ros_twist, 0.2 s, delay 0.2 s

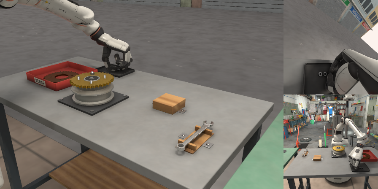R 836 175 3, 5 -3 -100, 84 -53 5, 0, tips 25 50 154, 26 78 156, 10 62 97, -14 57 87, -30 57 78. Base. Camera 18 -751 409, 66 64 -39, 69 -73 -1

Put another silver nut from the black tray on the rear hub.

twist: {linear: {x: -0.016, y: -0.011, z: 0.053}, angular: {x: 0.00, y: 0.00, z: 0.00}}
gripper: {position: 0.000}
thumb: {thumb_x: 0.000, thumb_y: 0.000, thumb_z: 0.000}
index: {index_x: 0.000, index_y: 0.000, index_z: 0.000}
middle: {middle_x: 0.000, middle_y: 0.004, middle_z: -0.006}
ring: {ring_x: -0.002, ring_y: 0.003, ring_z: -0.007}
little: {little_x: -0.001, little_y: 0.002, little_z: -0.008}
cmd_vel: {linear: {x: 0.000, y: 0.000}, angular: {z: 0.00}}
